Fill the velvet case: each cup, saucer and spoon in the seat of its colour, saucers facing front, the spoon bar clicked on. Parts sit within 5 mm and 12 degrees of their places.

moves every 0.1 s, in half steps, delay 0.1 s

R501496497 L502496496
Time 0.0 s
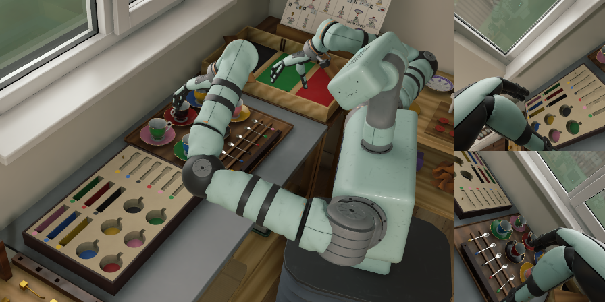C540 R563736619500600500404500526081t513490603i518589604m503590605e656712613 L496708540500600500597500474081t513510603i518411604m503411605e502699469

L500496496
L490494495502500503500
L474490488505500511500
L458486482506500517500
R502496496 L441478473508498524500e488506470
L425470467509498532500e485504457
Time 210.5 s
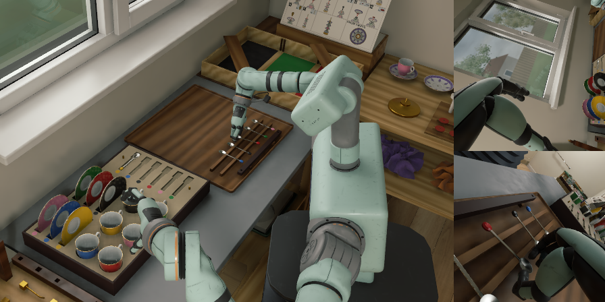C540 R530811643500600500464500407012t514522591i514556591m505537562e595746632 L469702437446577534518550416081t513510603i518411604m503410605e539728371

Rt500503500i500497500
Rt500505500i500495500
R502498499
Ri501495500
Ri501495500
Rt500501500i501495500
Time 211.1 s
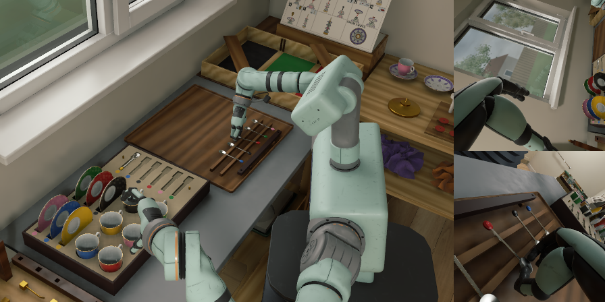C540 R530811643500600500464500407005t515527591i515551592m505537562e595746632 L469702437446577534518550416081t513510603i518411604m503410605e539728371

Rt500498499i500499499
Rt500500498i500498498m500500498
Ri500499498m501500497
Rt500503499i500497499
Rm500500497
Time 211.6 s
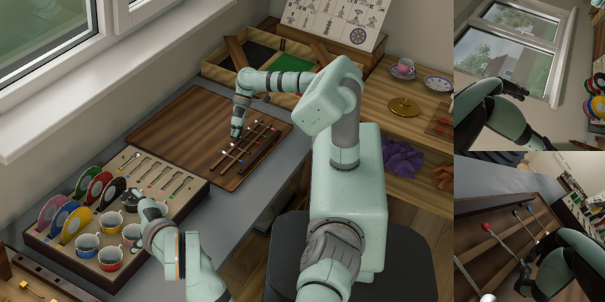C540 R530811643500600500464500407005t514526590i515550591m505537560e595746632 L469702437446577534518550416081t513510603i518411604m503410605e539728371

hold
hold
R502480499t501504499m500500499
R500462496t501507498i501495498m500500498
R488448484500506500500t501507497i501494497m500500497
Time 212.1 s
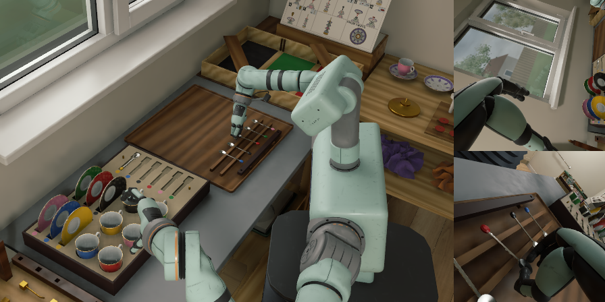C540 R530808643500600500464500407005t515526591i515549592m505537558e596745632 L469702437446577534518550416081t513510603i518411604m503410605e539728371

R473444472500514500500
R459452457500528500500i501493497m500500498
R448464448500544500500m500501498
R443476444499552503500e504470502
R443482444499556503500
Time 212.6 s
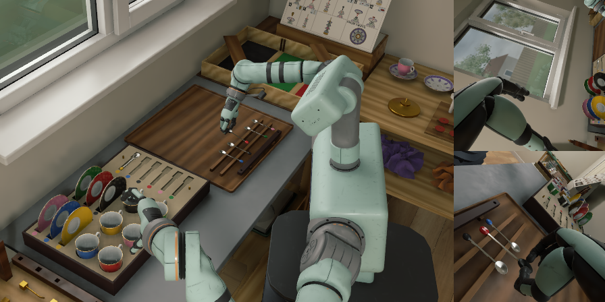C540 R519797633501600501441501419004t515527590i515549592m505537554e598736633 L469702437446577534518550416081t513510603i518411604m503410605e539728371

R443486444499558503500
R442488445499558503500
R442488445499556503500
R443486444499556503500
R446486444499556503500
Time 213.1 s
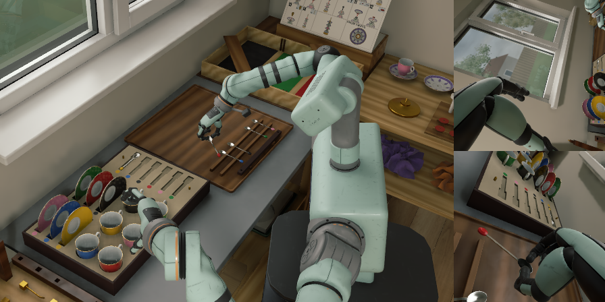C540 R503794617501600501408502460004t515527590i515549592m505538553e592723634 L469702437446577534518550416081t513510603i518411604m503410605e539728371

R443486444499556503500
R442486445499558503500
R441486447499558503500
R440486446501558502500
R438488442502556503500
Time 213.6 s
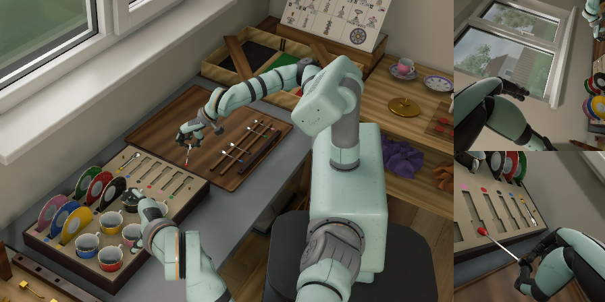C540 R488791602501600499401501513004t515527590i515549592m505538553e579735634 L469702437446577534518550416081t513510603i518411604m503410605e539728371

R437494441502548503500
R442504445503536501500
R461516461503520501500
R482522478501508502500
R495514492t500505498i502493495m500500499
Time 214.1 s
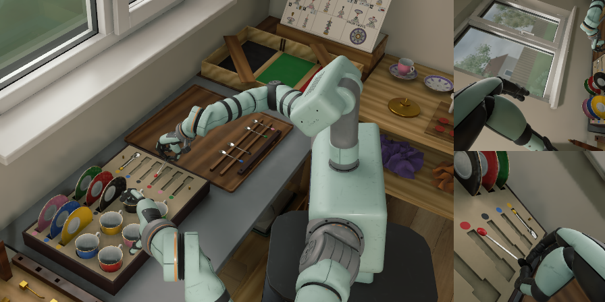C540 R474793589500600500411500545004t515527590i515549592m505538553e556751624 L469702437446577534518550416081t513510603i518411604m503410605e539728371

hold
hold
hold
R503504501500506500500
R504510500500510500500
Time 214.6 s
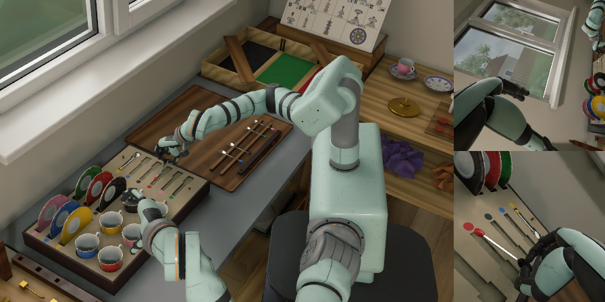C540 R473795588500600500411500546000t515529589i517546590m505538553e555753623 L469702437446577534518550416081t513510603i518411604m503410605e539728371

R504512500500512500500t500504499i500498500
R504512500500512500500t500499502i499502504m500499510
Rt499502502i499500503
R503500501t500503502
Rt500504501
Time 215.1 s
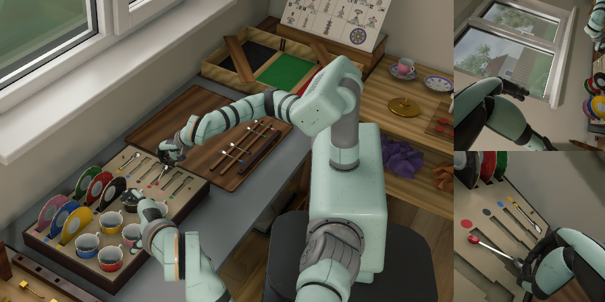C540 R474798588500600500415500553000t515532590i516544591m505536561e554756621 L469702437446577534518550416081t513510603i518411604m503410605e539728371

R501494502500494500500t500502500i500500501
R498490501500488500500t500502498i500497499m500500499
R498488501500478500500m500500498
R499488503498470501500i501497498
R498488504498468501500t500500499i500500499
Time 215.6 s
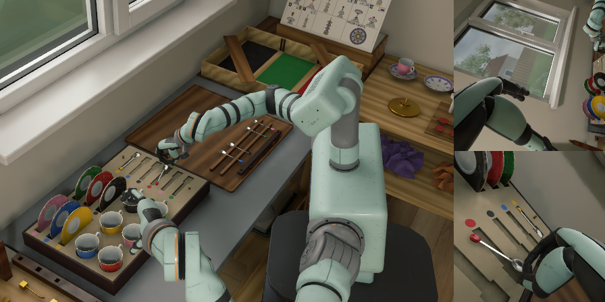C540 R473797588500600500409500542000t514534590i516543592m505536561e555754623 L469702437446577534518550416081t513510603i518411604m503410605e539728371

R498488504500472500500t500495500i499506500m500500501
R498494501500480500500t500490500i498512500m500500502
R497498502498488501500t500490501i498512500
hold
hold
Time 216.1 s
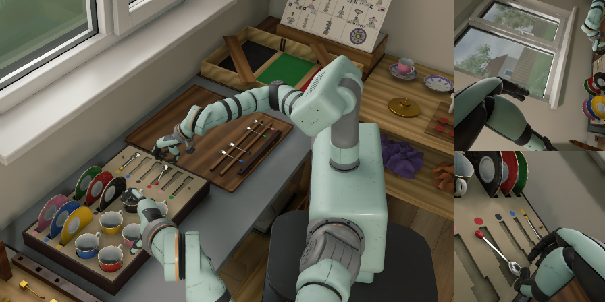C540 R472796589500600500403500524008t514525590i515554591m505536562e558752625 L469702437446577534518550416081t513510603i518411604m503410605e539728371

Ri500501500
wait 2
R493498504500504500500
R480498510500508500500
R467498519500518500500
R456498523501530502500
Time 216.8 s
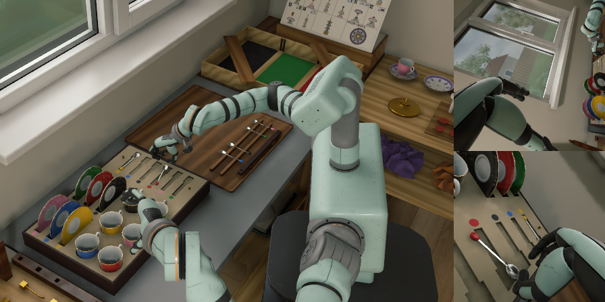C540 R470796590500600499404500527011t514523591i514556591m505536562e556752624 L469702437446577534518550416081t513510603i518411604m503410605e539728371

R454500524501536502500
R454502524500536500500
R462502522502526499500
R472504515503514501500
R485504510501506502500
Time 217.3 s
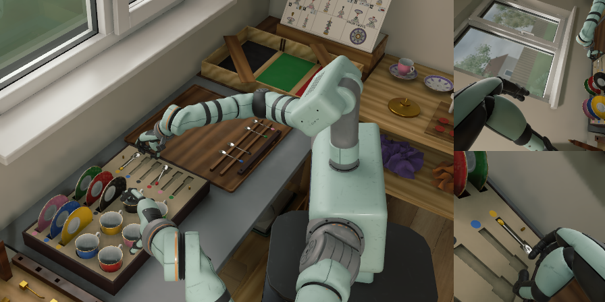C540 R457797596501600499415501553011t514523591i514556591m505536562e545755617 L469702437446577534518550416081t513510603i518411604m503410605e539728371

hold
hold
R513494494501492502500
R526494488501482502500
R539492483500470500500
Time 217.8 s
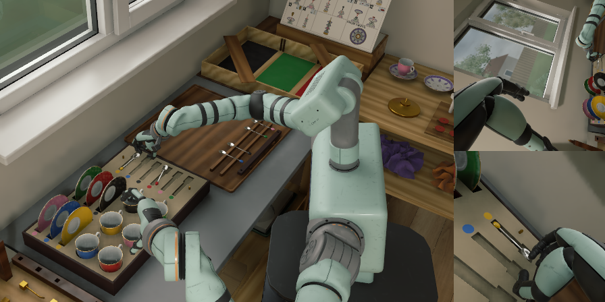C540 R456798597500600500415500553011t514523591i514556591m505536562e544755616 L469702437446577534518550416081t513510603i518411604m503410605e539728371

R549490476500462500500
R552492477498466501500
R548496479497474499500
R542500481499484498500
R533502484
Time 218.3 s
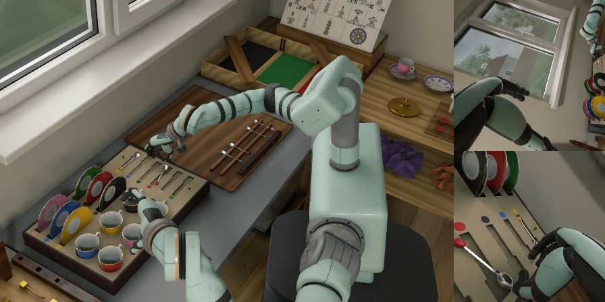C540 R468796591499600500404499527011t514523591i514556591m505536562e555753623 L469702437446577534518550416081t513510603i518411604m503410605e539728371

R520500490
hold
hold
hold
hold
R501508502500498500500
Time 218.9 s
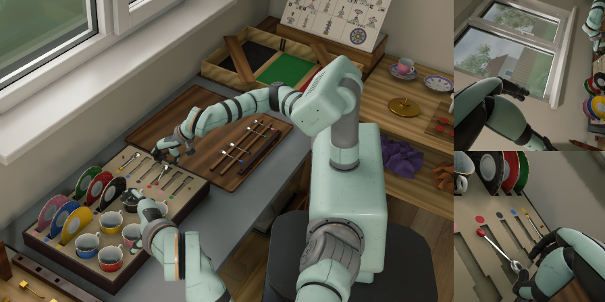C540 R472797589500600500403500524011t514523591i514556591m505536562e558753625 L469702437446577534518550416081t513510603i518411604m503410605e539728371

R500520500500496500500
R500520500
R501516502
R503508501
R502502499
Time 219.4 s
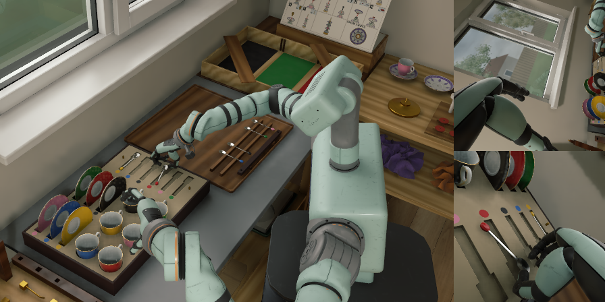C540 R472801589500600500403500523011t514523591i514556591m505536562e558755624 L469702437446577534518550416081t513510603i518411604m503410605e539728371

hold
hold
Rt500503499i500498500
Rt500505499i500495500
Rt500505500
Ri500495500
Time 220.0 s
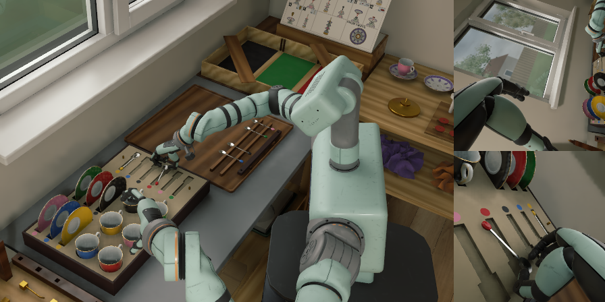C540 R472802589500600500403500523008t514525590i515554591m505536562e558755624 L469702437446577534518550416081t513510603i518411604m503410605e539728371

Ri500495500
Rt500498500i500499500
Rt500499499i500498499m500500499
R503498501m500500498
Rt500502499i500497499m500500497
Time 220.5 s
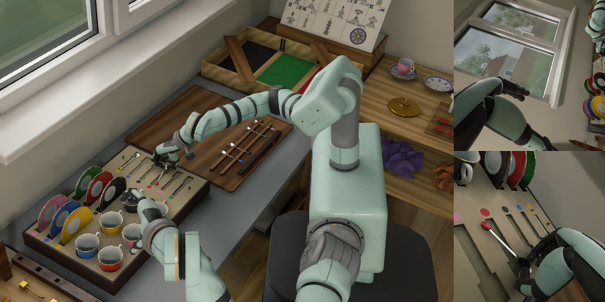C540 R472802589500600500403500523005t514526591i515550592m505536562e558755624 L469702437446577534518550416081t513510603i518411604m503410605e539728371

Rm500500497
hold
Rm500500498
hold
R503494501
R503486501
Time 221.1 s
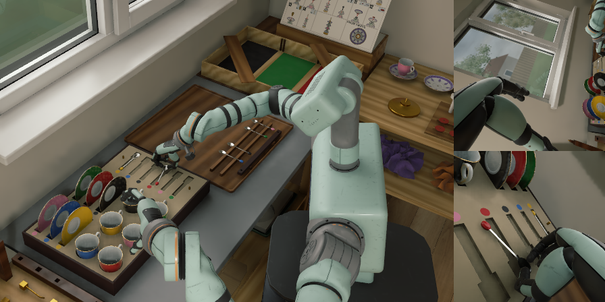C540 R472802589500600500403500523004t514526590i515550592m505536558e558755624 L469702437446577534518550416081t513510603i518411604m503410605e539728371

R502478499500502500500
R502478499500508500500
R504482500500512500500
R506488498500514500500
R506490498500516500500
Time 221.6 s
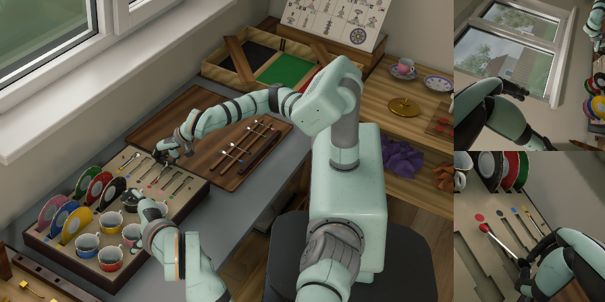C540 R472798589500600500404500528004t514526590i515549592m505536558e558754624 L469702437446577534518550416081t513510603i518411604m503410605e539728371

R506492498500518500500
R506492498500518500500
R506494498500516500500
R506494498500512500500
R503494498500508500500
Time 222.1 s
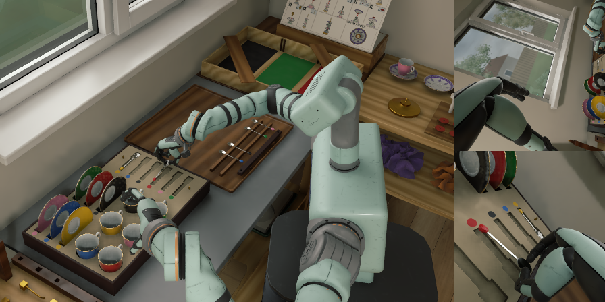C540 R473797589500600500410500543004t514526590i515549592m505536558e556755623 L469702437446577534518550416081t513510603i518411604m503410605e539728371

hold
hold
hold
R503506501501504502500
R504516500501506502500
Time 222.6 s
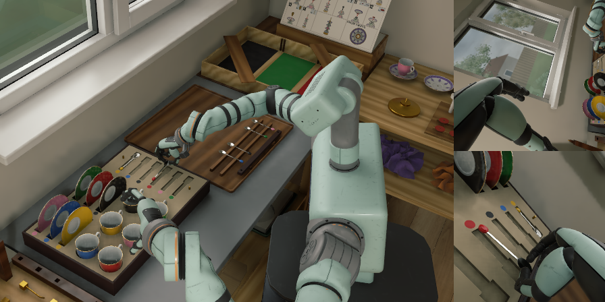C540 R473796588500600500411500546004t514526590i515549592m505536558e555755623 L469702437446577534518550416081t513510603i518411604m503410605e539728371

R504518500502504499500
R503518501500504500500
R501516502
R503512501500500500500
R503506501t500501500i500499500
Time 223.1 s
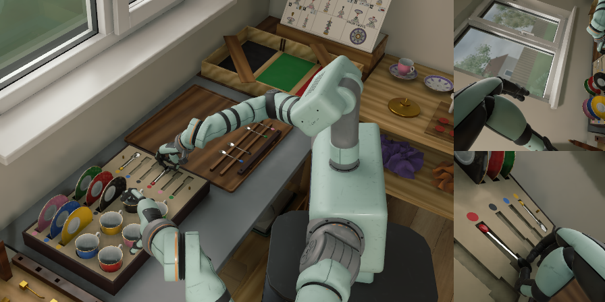C540 R474802588500600500413500549004t514526590i515549592m505536558e555758621 L469702437446577534518550416081t513510603i518411604m503410605e539728371

Rt500499500i500501500
Rt500498500i500502500
Rt500497500i500503500
Rt500497500i500503500
Rt500494500i499508500m500500501
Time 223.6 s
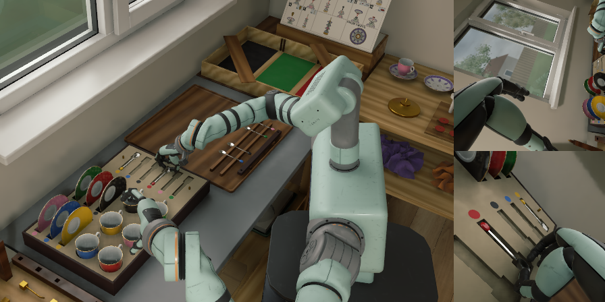C540 R474803588500600500413500549007t514524590i515551591m505536558e555758621 L469702437446577534518550416081t513510603i518411604m503410605e539728371

Rt500496500i499509500m500500503
Ri499509500m500500504
Ri499506500
Ri499504500m500500502
Ri499502500
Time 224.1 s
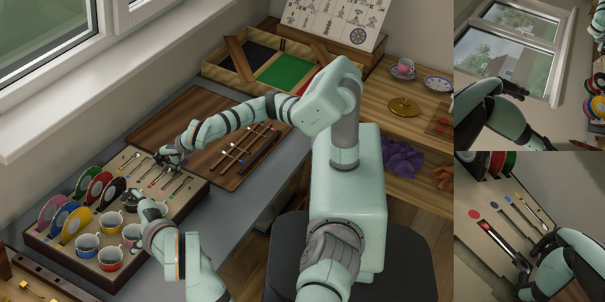C540 R474803588500600500413500549017t514520590i514561591m505536561e555758621 L469702437446577534518550416081t513510603i518411604m503410605e539728371

Ri499500500
hold
Ri500498500
R503496501t500502500
R510486505t500503500i500496500
R520476513500498500500i500496500
R534478524500486500500t500500499i500499500
R546486535500472500500t500499500i500499500
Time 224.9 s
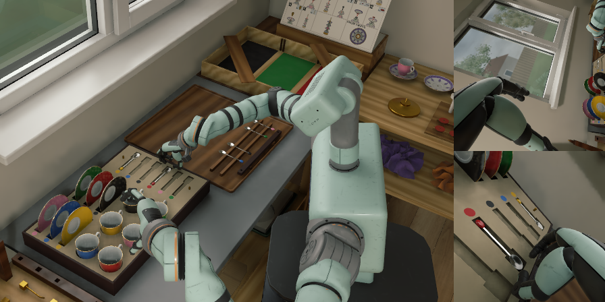C540 R477800590500600500412500547013t514522590i514558591m505536562e557756623 L469702437446577534518550416081t513510603i518411604m503410605e539728371

R550490537500460500500i500499500e569442539
R547494534499452498500t500501500i500497500m500500498
R546494532497448499500t499500500i500499500m500500501
R546496532497446499500t500502499i500498499m500500499
R545496531500444500500t500501500i500500501m500500501
